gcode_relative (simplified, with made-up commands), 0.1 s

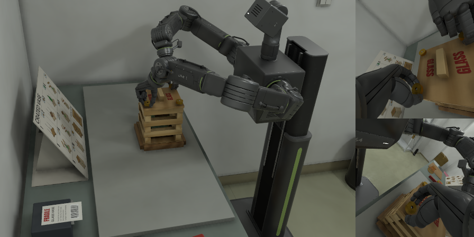R 405 -103 1060, 1 -2 -100, -15 99 -2, 32, tips 12 17 104, 21 62 106, 5 62 105, -8 33 54, -18 33 49. L 526 20 1057, 0 2 -100, -60 80 2, 21, tips 12 -23 104, 20 -57 105, 5 -56 105, -8 -33 49, -18 -33 45. Base. Camera 769 1274 1788, -24 -82 -53, -97 25 5

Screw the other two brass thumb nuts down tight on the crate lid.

T1 G91 G1 X-0.2 Y0.1 Z-1.8 A-0.1 B0.2 C2.2 S32.1
T1 M100 (ring) 0.0 0.1 1.4
T2 G91 G1 X-0.5 Y0.9 Z0.2 A-0.2 B0.2 C-11.6 S5.7
